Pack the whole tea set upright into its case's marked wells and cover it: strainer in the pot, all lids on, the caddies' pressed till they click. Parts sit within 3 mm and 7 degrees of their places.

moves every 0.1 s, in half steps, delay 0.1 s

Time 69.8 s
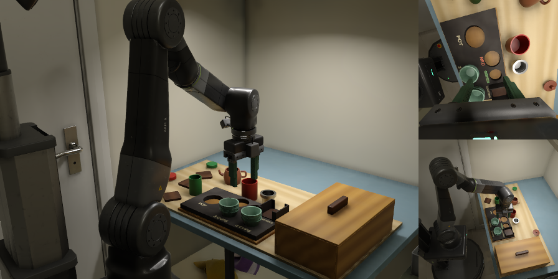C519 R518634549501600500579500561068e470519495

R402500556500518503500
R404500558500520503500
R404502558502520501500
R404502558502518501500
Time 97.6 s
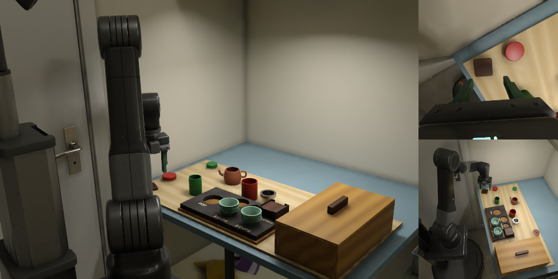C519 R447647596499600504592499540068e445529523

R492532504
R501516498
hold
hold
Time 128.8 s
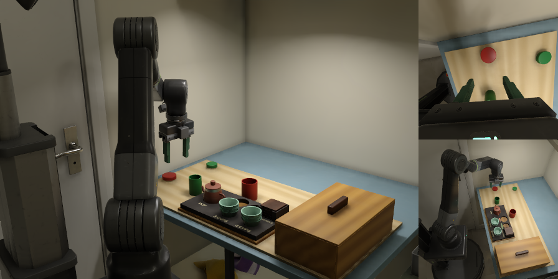C519 R465640609495600506576500566066e453533530

R475562536
R490550517
R498532503
R500514497
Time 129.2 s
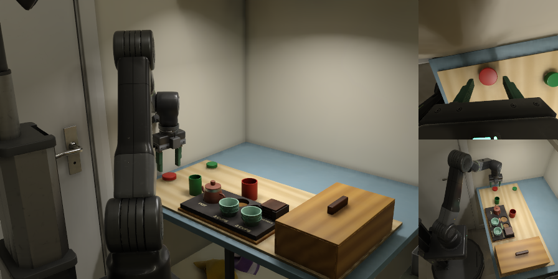C519 R460650616495600506576500566066e451539538

hold
R500500497
hold
hold
hold
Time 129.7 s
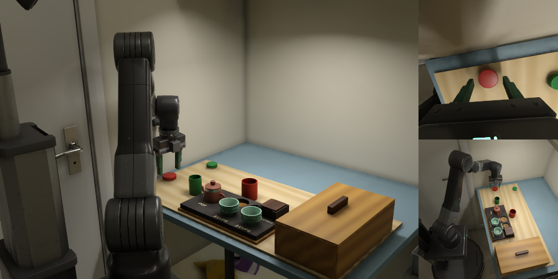C519 R460653616494600507575500566066e451539538

hold
R501498496
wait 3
R501512498
R500526500
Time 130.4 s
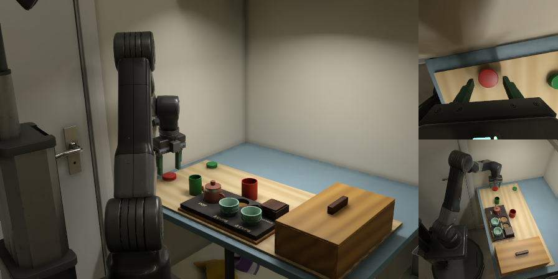C519 R460653616494600507575500566066e451539538

R498524499
R500512497502500501460
R500502497502500501460
R500500497500500500460
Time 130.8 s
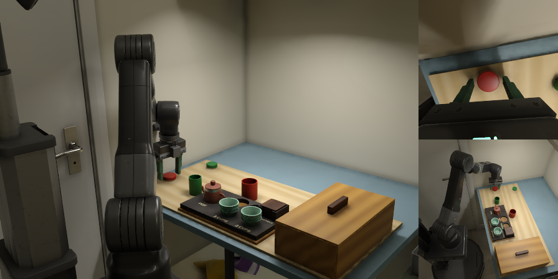C519 R460657616494600507575500566066e451541540

R500500497500500500460
R501500498500500500490
R501500498500500500490
R501500498500500500490
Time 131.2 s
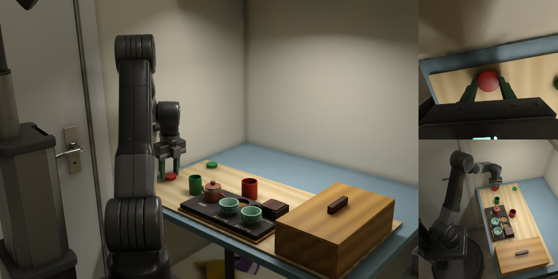C519 R460657616494600507575500566048e451541541

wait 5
R502484497
R505464494
R517436488
R533420477
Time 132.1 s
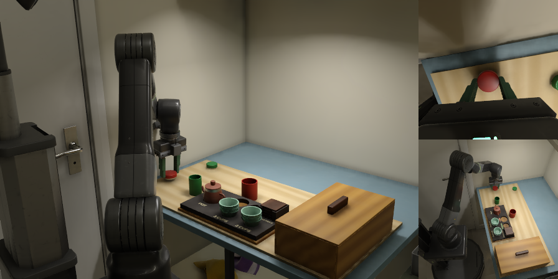C519 R461654616494600507575500566048e452539539

R554426465500502500500
R569440455500504500500
R580458448
R585472444498504499500
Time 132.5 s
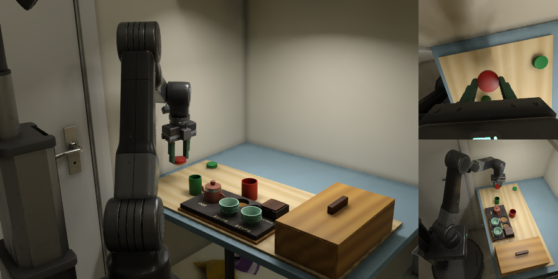C519 R472639609494600507576500564048e457532528

R586482442
R586490442501504498500
R589494442
R589498442498504499500
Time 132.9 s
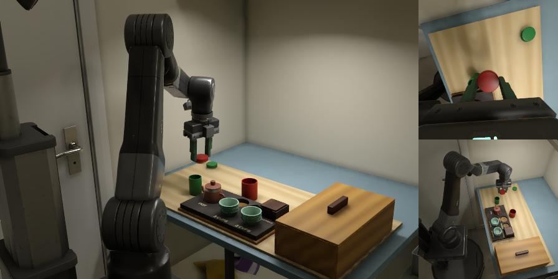C519 R491635597494600507578500562048e464527520

R589498442
R589498442500502500500
R587500441500504500500
R582500444
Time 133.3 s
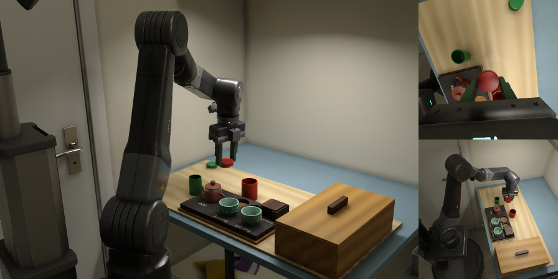C519 R514634583494600507580500561048e474526514

R565506457500502497500
R543516470
R519524484500502500500
R506524495
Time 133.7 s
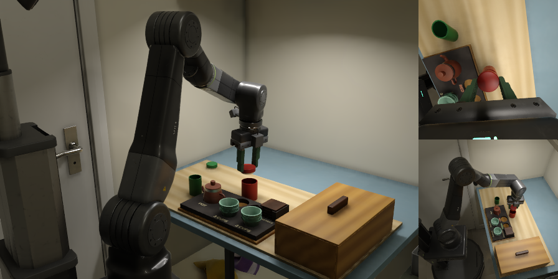C519 R526636576495600507580500559048e478527513

R501514498
R498504499
hold
hold
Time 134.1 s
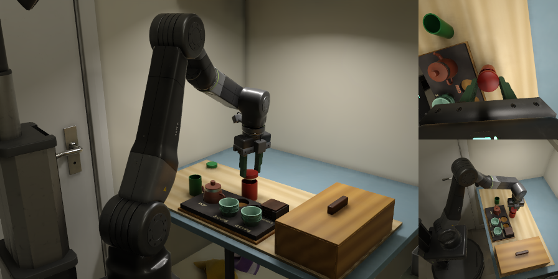C519 R527640575494600507581500559048e480528514

hold
hold
R497498498
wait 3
R498502499
R498508499
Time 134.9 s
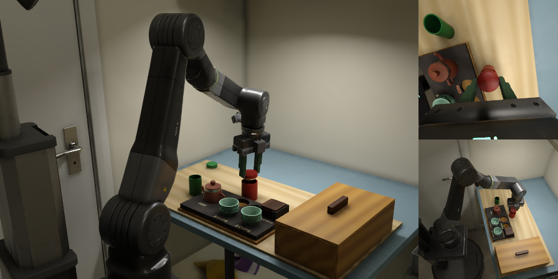C519 R527640575494600507581500559048e480528515

R498514499
R500516497
R500516497
R500516497
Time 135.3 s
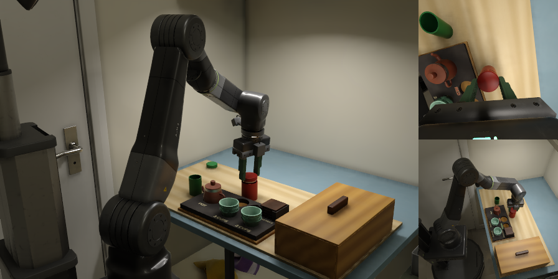C519 R526643575494600507581500559048e480528516

R498514499
R498516499
R498516499
hold
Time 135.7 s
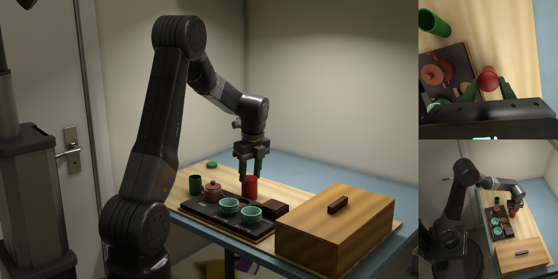C519 R527645575495600508581500559048e481529517

hold
R498506499
R498496499
R497480498497500498500
R495462496495500496500
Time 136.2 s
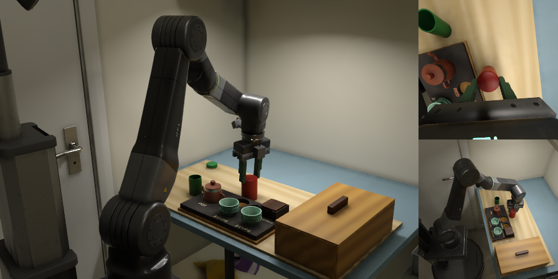C519 R526643575495600506581500559048e480528516

R491438486495502496500
R483424470494504495500
R471440443490506493500
R463472427488510493500
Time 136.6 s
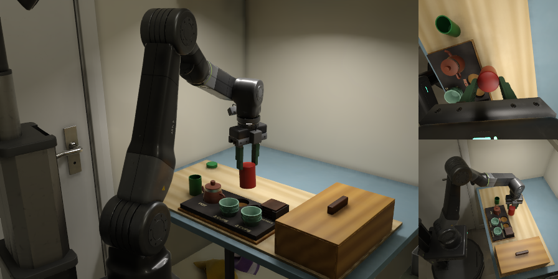C519 R524631571499600502582500557048e476525509

R467504435486510492500
R476524452488506493500
R487532475492502497500
R496528492
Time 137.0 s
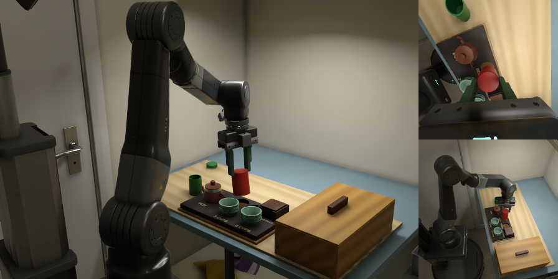C519 R517633558504600493585500552048e470521502

R500516500
R500504497
hold
hold
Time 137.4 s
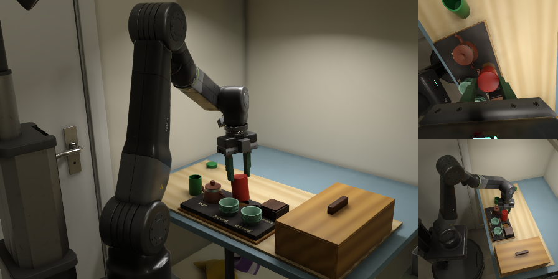C519 R517636558504600493585500552048e470521503

hold
R498502503498500499500
R495504506
R496510505
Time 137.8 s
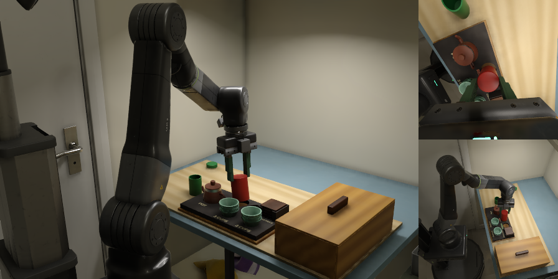C519 R517636558504600492585500552048e470521504

R499516502
R499518502
R498516499503500500500
R502512494512500507500
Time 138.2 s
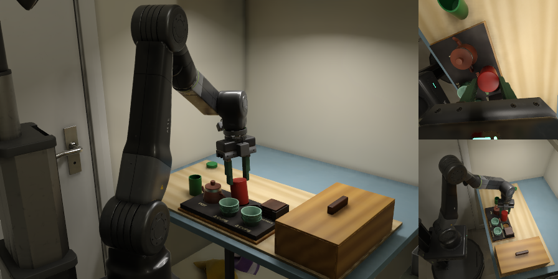C519 R517640559504600492585500552048e471522506

R507510488522500511500
R507508488522502511500
R504506491514502508510
R502502494508500503500
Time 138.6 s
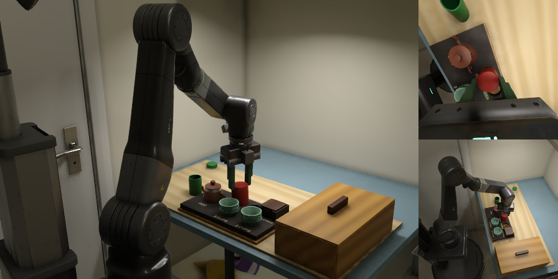C519 R518642557496600506586500551048e473522503

hold
hold
hold
hold
hold
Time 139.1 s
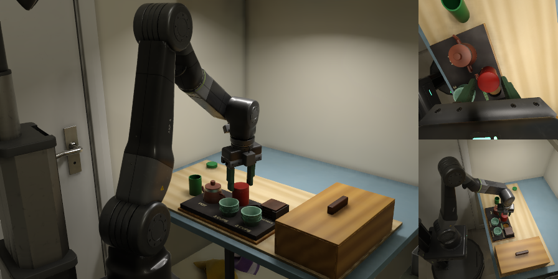C519 R518642557496600508586499552058e473522502

hold
R499484502499500502500
R497468508
R490462533
R485466564498502499500
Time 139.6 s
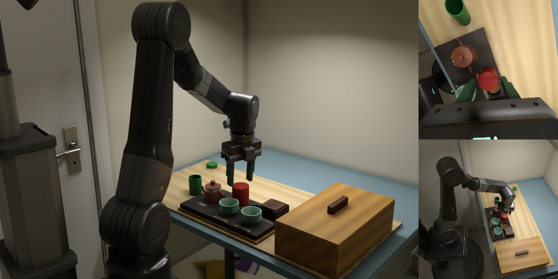C519 R517637560496600507586500552058e472521501

R481482588
R477494600498504499500
R474500603
R474502603498502499500
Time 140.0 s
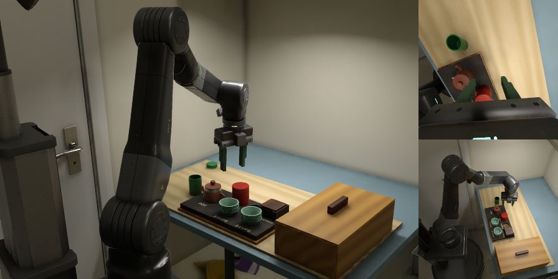C519 R513634579497600505587500550058e472524510

R477504603498504499500
R477504603498504499500
R476506602
R476508602498502499500
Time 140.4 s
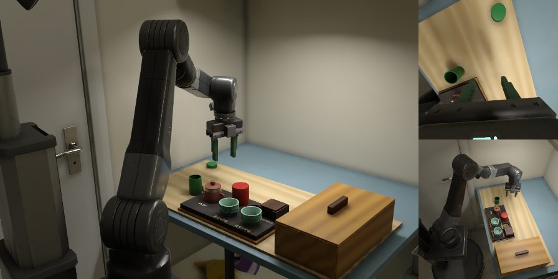C519 R507636602498600503588500548058e471532525

R477512600498504499500
R477516600498504499500
R475520599
R479528594500502497500
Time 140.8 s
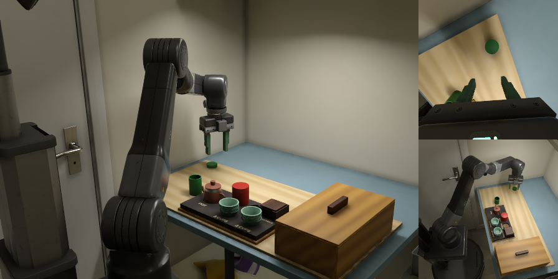C519 R502639625499600501589501546058e470544542

R482544577500504497500
R486556555
R494548528500500500500
R500532507
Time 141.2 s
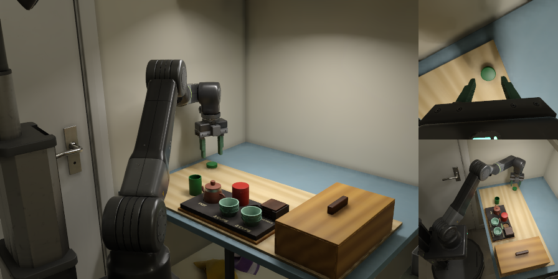C519 R498651641500600499590500544058e469562558

R500516497
hold
hold
hold
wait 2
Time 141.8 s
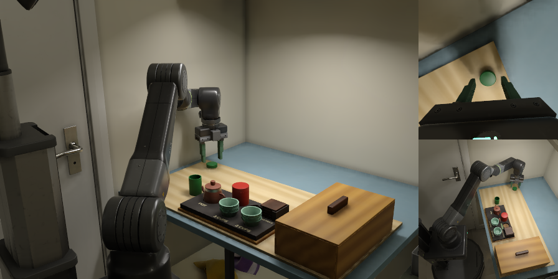C519 R498653641500600500590500544058e469562559

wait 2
R500512497
R500526497
R500522497
R500510497500500500460
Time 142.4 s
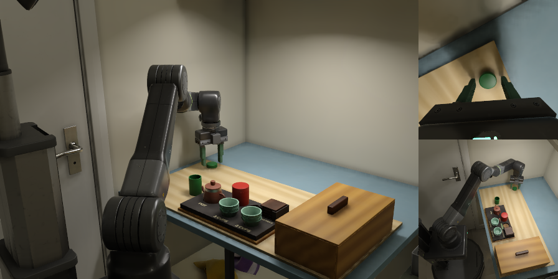C519 R498657641500600500590500544058e469564560

R500502497500500500460
R500500497500500500460
R500500497500500500460
R500500497500500500460
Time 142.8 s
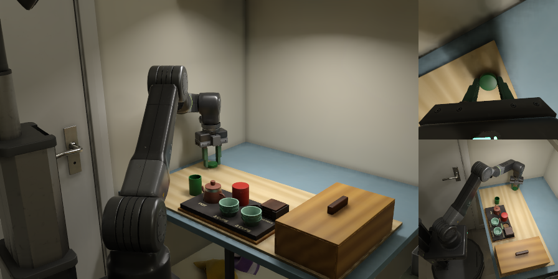C519 R498658641500600500590500544040e469564560

hold
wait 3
R499482494
R497462490
R492438471
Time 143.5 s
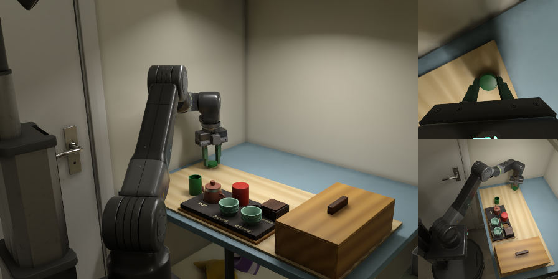C519 R498656640500600499590500544040e469564560

R485426446
R481430423
R476446409500500500500
R474460402
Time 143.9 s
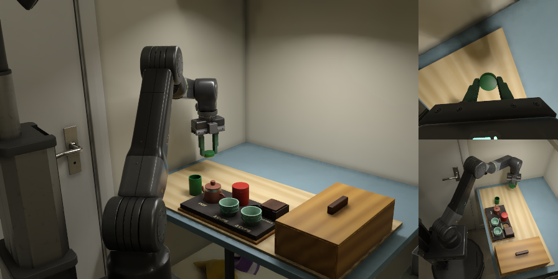C519 R494641628500600500590500544040e467549549

R472472398
R471480395
R472486394
R473490397
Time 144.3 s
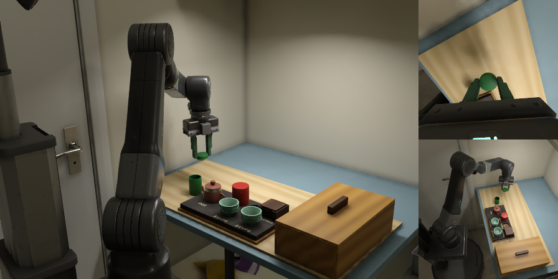C519 R489636605500600500590500544040e463534531

R476494406
R482504431
R488514456
R494522481
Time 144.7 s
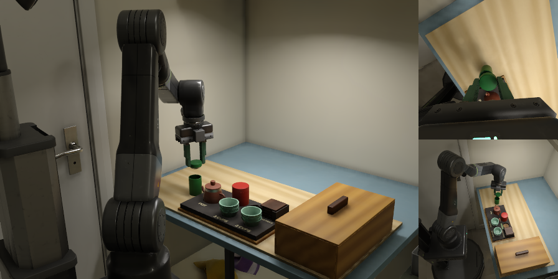C519 R484636588500600500590500544040e460525516

R499526494
R501518498
hold
hold
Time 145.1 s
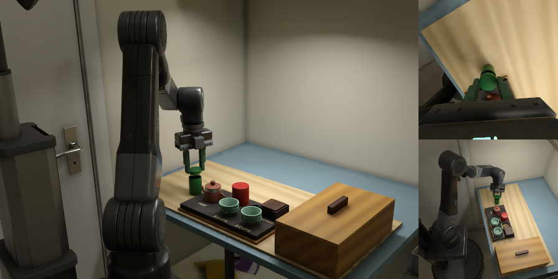C519 R484641586500600500590500544040e460526517

R498502499
R498506499
R500512497
R501514498
R501516498
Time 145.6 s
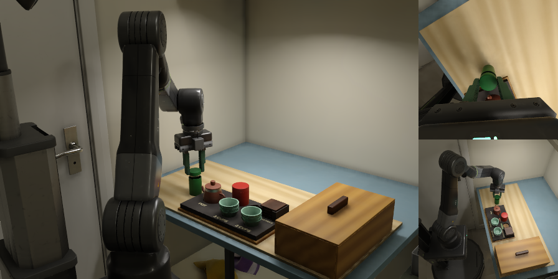C519 R484642586500600500590500544040e460526518

R500516497
R500514497
R500516497
R501516498
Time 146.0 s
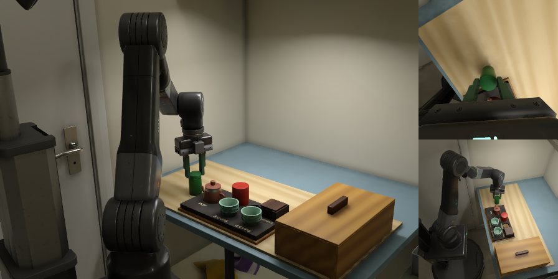C519 R484645586500600500590500544040e460527519

R501514498
hold
hold
R501506498
R501496498
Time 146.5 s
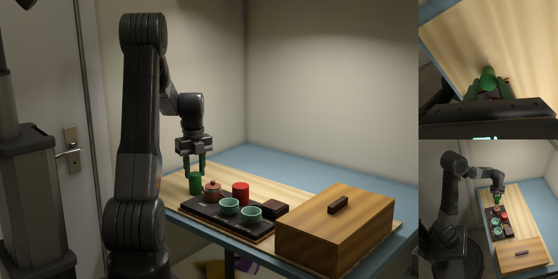C519 R484645586500600500590500544040e460527520

R501482498503502500500
R502464494
R507438488502502501500
R516416482503504502500
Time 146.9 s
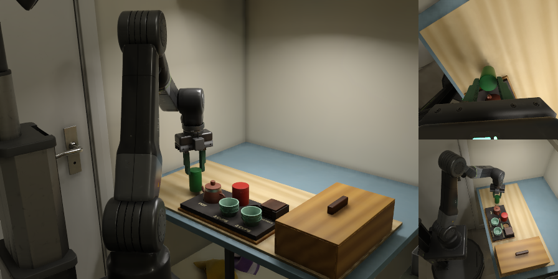C519 R484638586500600501590500543040e460524514

R531412469506506502500
R545420457506510502500
R558436443503512502500
R567454435503514502500
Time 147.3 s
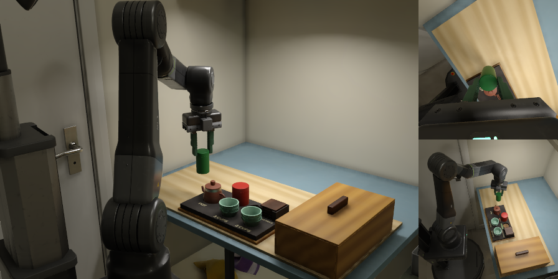C519 R492622579498600505593500538040e461520502

R573474430504516501500
R574488428504518501500
R576496427504518501500
R576498427504518501500
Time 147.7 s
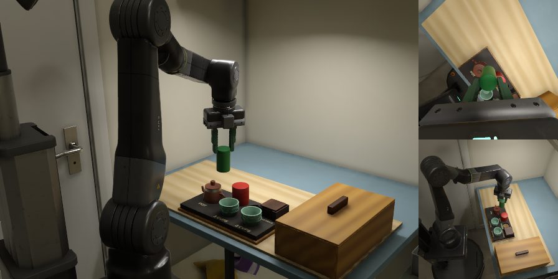C519 R508617564497600509597500526040e463517491

R576502427506518499500
R572508429504516498500
R556528442503512500500
R540548460506510499500
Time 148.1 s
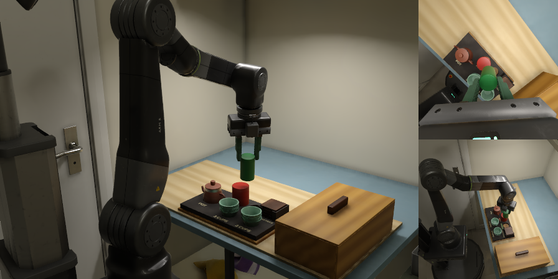C519 R525618548498599513599500514040e465517485

R521570478506506499500
R506576492506502499500
R500560497
R500536497
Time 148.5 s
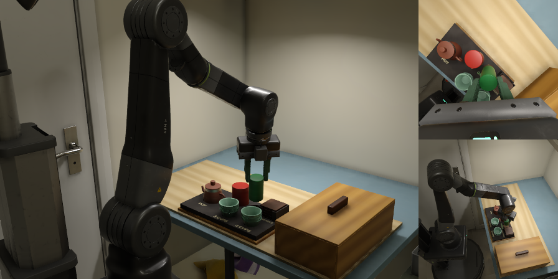C519 R529633544498599517599500510040e471518489

R498516499
hold
hold
hold
R498498499
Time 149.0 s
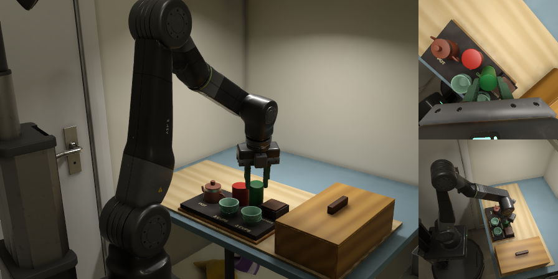C519 R529637544499598517599500510040e473519492

hold
hold
R497500500
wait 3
R501508498
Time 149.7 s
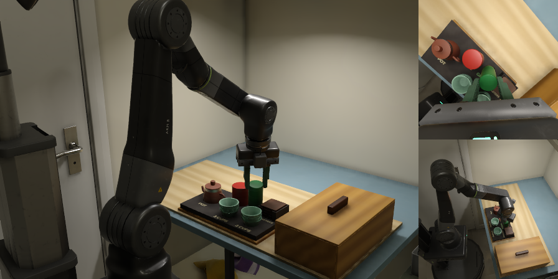C519 R528637544499598517599500510040e473519492

R501516498
R501518498
R500516497497500500500
R498512503486500499500
